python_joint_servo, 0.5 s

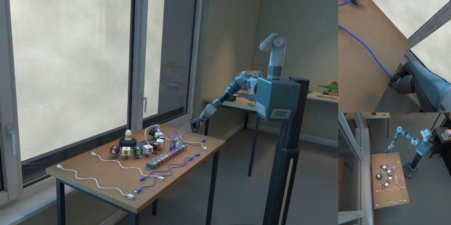R joints 80 94 -126 102 19 -29 88, 369 -523 -3, -2 -5 -100, 89 -45 0, 0, tips 15 41 125, 17 50 125, 7 43 65, -10 41 57, -21 40 52. Torso joints 734. Base. Camera 744 1562 714, -8 -96 -26, -100 6 7
arm.servo_j([1.393, 1.643, -2.199, 1.784, 0.334, -0.507, 1.532])
arm.gripper.move(0.000)
arm.move_thumb(0.015, 0.041, 0.125)
arm.move_index(0.017, 0.050, 0.125)
arm.move_middle(0.007, 0.043, 0.065)
arm.move_ring(-0.010, 0.041, 0.057)
arm.move_little(-0.021, 0.040, 0.052)
torso.move(0.734)
base.move(0.000, 0.000, 0.000)

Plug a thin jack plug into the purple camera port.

arm.servo_j([1.379, 1.829, -1.879, 1.957, 0.736, -0.694, 1.048])
arm.move_thumb(0.017, 0.064, 0.115)
arm.move_index(0.021, 0.028, 0.114)
arm.move_middle(0.007, 0.045, 0.063)
arm.move_ring(-0.011, 0.043, 0.056)
arm.move_little(-0.021, 0.041, 0.051)
